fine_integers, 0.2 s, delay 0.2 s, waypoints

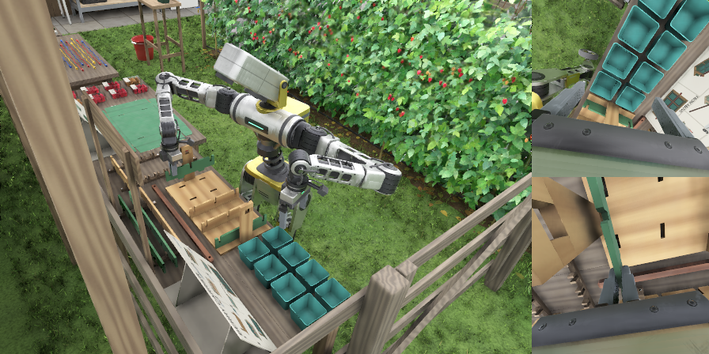R 312 -284 106, 0 -1 -100, 21 98 -1, 7. L 290 330 245, 0 0 -100, 100 10 0, 110. Base. Camera 1059 843 1105, -61 -50 -61, -66 75 4
31153,-28439,10632,3244,31205,-90,741,29032,33003,24519,21088,23231,-32,11000,0,0,0

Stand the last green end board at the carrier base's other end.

31137,-28436,7102,3249,31194,-65,41,29022,32979,24550,21054,23192,62,11000,-4,-9,-2
